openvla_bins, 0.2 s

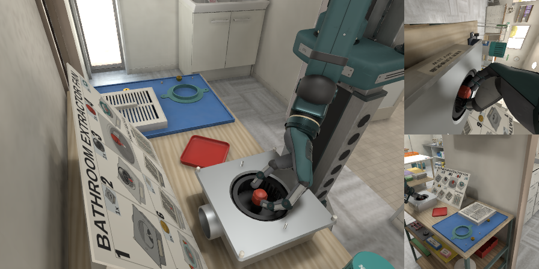R 122 118 518, -76 60 25, 32 68 -66, 33, tips 15 23 125, 21 71 126, 4 70 125. Base. Camera 496, 5 -77 -64

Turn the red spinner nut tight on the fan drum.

128 128 128 128 128 128 66 129 133 128 128 123 128 128 124 128 128 128 128
